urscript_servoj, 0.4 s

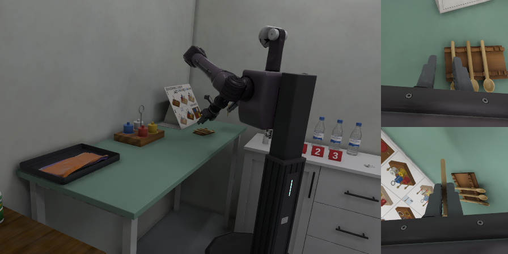R joints 102 65 -98 127 -54 -11 58, 498 -132 153, 50 38 -78, -86 7 -51, 7. L joints 118 14 -125 126 -75 -30 33, 469 108 88, 66 15 -73, 22 -98 0, 24. Torso joints 714. Base. Camera -935 1079 489, 82 -52 -25, -52 -85 8
servoj([1.7777, 1.1299, -1.7119, 2.2200, -0.9367, -0.1884, 1.0179]) # right
rq_move(240) # right
servoj([2.0558, 0.2432, -2.1830, 2.2049, -1.3068, -0.5308, 0.5841]) # left
rq_move(199) # left
set_torso([0.714])
set_base([0.000, 0.000, 0.0000])

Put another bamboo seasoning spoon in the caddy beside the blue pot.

servoj([1.7498, 1.2085, -1.6910, 2.2419, -0.9040, -0.1585, 1.2190]) # right
rq_move(255) # right
servoj([2.0343, 0.1583, -2.2099, 2.1451, -1.3038, -0.5212, 0.6498]) # left
set_base([0.000, 0.000, 0.0004])
